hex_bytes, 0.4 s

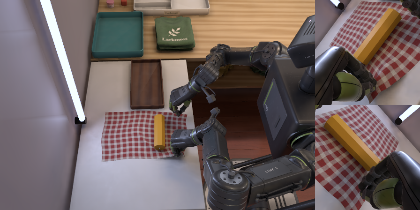R 89 1037 805, -2 100 1, -97 -2 -22, 0, tips 14 42 124, 22 51 125, 4 51 125, -13 51 122, -28 53 109. L 91 1037 633, 0 100 0, 92 0 -38, 0, tips 15 -43 125, 21 -49 125, 5 -53 127, -12 -47 121, -28 -49 110. Base. Camera 1085, 0 78 63, 100 0 0

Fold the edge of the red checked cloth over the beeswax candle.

80680B839800800800CAC8016D981F81F9298247F18D78168008F48007F38D380C800800800800800800FFF800800800800800800800800800800800800800800800800800800
